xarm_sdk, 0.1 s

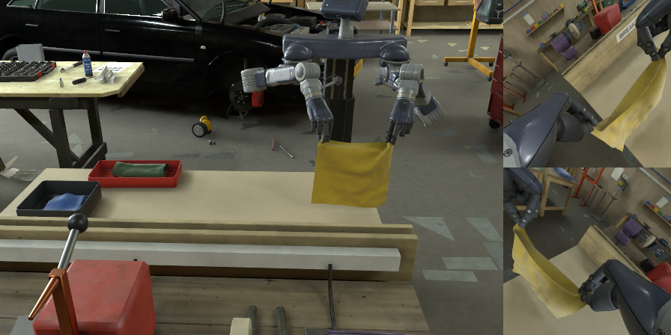R 638 -127 1113, -2 6 -100, 95 30 0, 0, tips 13 41 125, 23 48 125, 4 51 125, -10 43 56, -22 42 51. L 639 97 1110, -3 -10 -99, -96 28 0, 0, tips 14 -45 124, 26 -47 125, 6 -51 126, -10 -42 56, -22 -42 51. Base. Camera 2216 -305 1744, -90 -4 -43, -4 100 -1
right.set_servo_cartesian([638.3, -126.7, 1113.3, 179.9, -3.8, 107.7])
right.set_gripper_position(0)
right.move_thumb(13.2, 41.0, 124.6)
right.move_index(23.0, 48.3, 125.1)
right.move_middle(4.1, 50.7, 125.5)
right.move_ring(-10.4, 43.3, 55.7)
right.move_little(-21.9, 42.1, 50.8)
left.set_servo_cartesian([638.7, 97.5, 1110.2, -179.8, -6.2, -106.1])
left.set_gripper_position(0)
left.move_thumb(14.4, -44.7, 124.2)
left.move_index(26.4, -47.4, 124.6)
left.move_middle(6.4, -50.5, 125.8)
left.move_ring(-10.0, -42.5, 56.1)
left.move_little(-21.7, -41.6, 51.1)
base.move(0.0, 0.0, 0.0)

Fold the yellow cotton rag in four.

right.set_servo_cartesian([639.4, -130.1, 1112.2, 179.9, -4.1, 107.7])
right.move_thumb(17.8, 68.0, 112.6)
right.move_index(19.9, 35.1, 119.6)
right.move_middle(5.1, 37.6, 117.9)
right.move_ring(-10.7, 43.0, 55.6)
right.move_little(-21.5, 42.0, 50.8)
left.set_servo_cartesian([639.8, 94.1, 1109.8, -179.9, -5.9, -106.1])
left.set_gripper_position(3)
left.move_thumb(17.9, -69.0, 112.0)
left.move_index(20.3, -37.1, 119.7)
left.move_middle(4.7, -37.7, 118.5)
left.move_ring(-10.1, -42.1, 56.1)
left.move_little(-21.1, -40.7, 51.7)
base.move(-0.4, 0.2, 0.1)
